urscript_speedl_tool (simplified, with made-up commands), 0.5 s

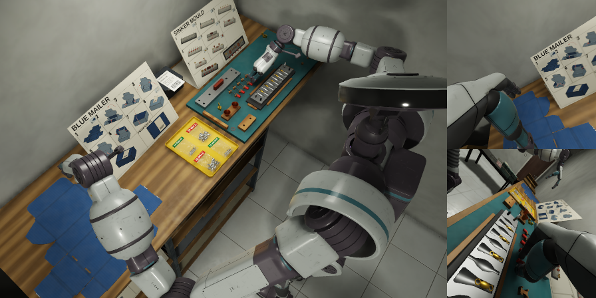R 196 1300 1237, -27 95 13, -67 -9 -73, 4, tips 21 41 153, 24 76 155, 9 54 93. L -410 1077 554, 0 100 0, 86 0 -52, 119, tips 21 13 152, 30 -130 154, 6 -130 154. Base. Camera 1342, 3 84 54, 100 -3 0

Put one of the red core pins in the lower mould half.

right: speedl(in_tool([0.000, 0.000, 0.000, 0.00, 0.00, 0.00]), a=5)
right: rq_move(255)
right: set_thumb([0.000, 0.015, -0.001])
right: set_index([0.003, -0.016, 0.000])
right: set_middle([0.000, 0.000, 0.000])
left: speedl(in_tool([0.000, 0.000, 0.000, 0.00, 0.00, 0.00]), a=5)
left: rq_move(0)
left: set_thumb([0.000, 0.000, 0.000])
left: set_index([0.000, 0.000, 0.000])
left: set_middle([0.000, 0.000, 0.000])
set_base([0.000, 0.000, 0.000])
